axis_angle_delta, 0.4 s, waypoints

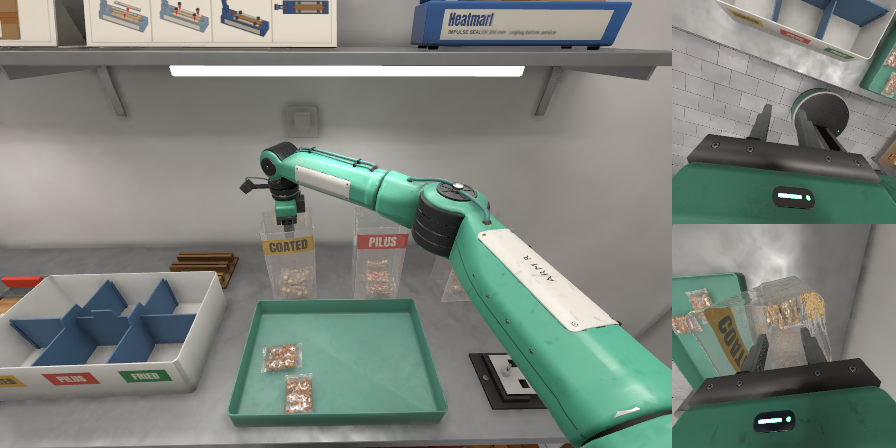R 733 22 1004, 0 -1 -100, 100 -2 0, 48. L 329 471 1125, 15 0 -99, 2 -100 0, 36. Base. Head -9 34. Camera 142 -10 1440, 81 -12 -57, -15 -99 0

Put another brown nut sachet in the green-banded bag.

right position: 0.0 0.0 0.9; rotation: 0.00 0.33 -0.94 0.5
left position: 0.0 0.0 0.0; rotation: 0.48 -0.49 0.73 0.5
base: 0.0 0.0 0.0
head: 0.6 0.0
